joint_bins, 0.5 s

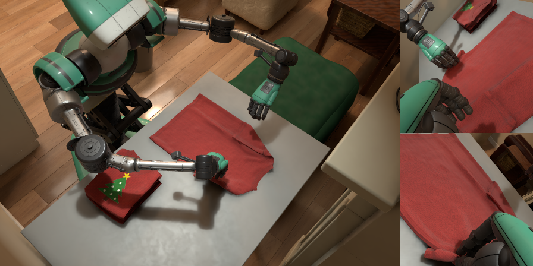R joints 102 26 -83 61 114 -78 -71, 627 -72 820, 6 -6 -100, -22 97 -7, 0, tips 15 39 125, 21 53 126, 4 52 126, -13 47 122, -27 49 109. L joints 99 40 -61 63 108 -93 -71, 631 212 904, 7 -1 -100, 9 100 0, 28, tips 15 -26 124, 21 -68 125, 4 -68 125, -12 -68 122, -28 -70 109. Torso joints 126. Base. Camera 912 -602 1952, -30 47 -83, 80 60 5

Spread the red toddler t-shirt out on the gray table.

148 113 120 132 111 115 156 0 128 128 128 128 128 128 128 128 128 128 128 128 128 128 128 128 128 128 128 128 128 128 74 128 128 128 128 128 128 128 128 128 128 128 128 128 128 128 128 128 128 128
